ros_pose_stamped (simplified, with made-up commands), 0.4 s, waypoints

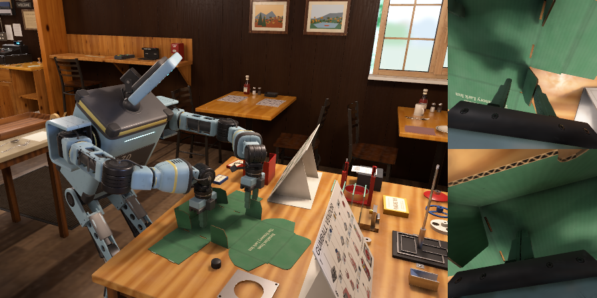R 543 -39 15, 0 -1 -100, 1 100 -1, 0. L 653 129 66, 0 -8 -100, 0 100 -8, 45. Base. Camera 1293 -988 759, -54 77 -34, 82 57 1
right_pose: {position: {x: 0.5427, y: -0.0395, z: 0.0148}, orientation: {x: -0.003, y: -1.000, z: 0.003, w: 0.001}}
right_gripper: {position: 0.0000}
left_pose: {position: {x: 0.6528, y: 0.1289, z: 0.0662}, orientation: {x: 0.002, y: -0.999, z: 0.040, w: 0.000}}
left_gripper: {position: 0.0447}
base: {forward: 0.0000, left: 0.0000, turn_left: 0.000}

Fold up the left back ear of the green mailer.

right_pose: {position: {x: 0.5428, y: -0.0398, z: 0.0008}, orientation: {x: -0.002, y: -1.000, z: 0.003, w: 0.004}}
right_gripper: {position: 0.0050}
left_pose: {position: {x: 0.6542, y: 0.0793, z: 0.0436}, orientation: {x: 0.003, y: -0.999, z: 0.042, w: 0.001}}
left_gripper: {position: 0.0445}
base: {forward: 0.0000, left: 0.0001, turn_left: 0.001}
